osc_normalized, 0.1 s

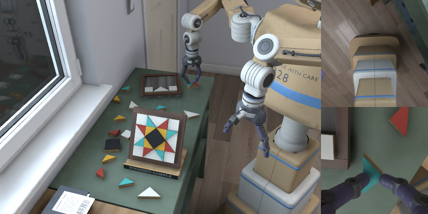R 20 -546 907, 0 0 -100, -81 59 0, 11, tips 0 -14 147, 0 14 147. L 346 -10 1073, 0 0 -100, 0 -100 0, 126, tips 0 75 146, 0 -74 147. Base. Camera 985 342 1730, -52 -61 -60, -75 66 -3

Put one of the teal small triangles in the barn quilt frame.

[0.093, -0.146, -0.002, 0.003, 0.004, 0.274, 1.00, 0.000, 0.000, 0.000, 0.000, 0.000, 0.000, 0.001, -0.003, 0.000, 0.000, 0.000, 0.000, -1.00, 0.000, 0.000, 0.000, 0.000, 0.000, 0.000, 0.000, 0.000, 0.000]
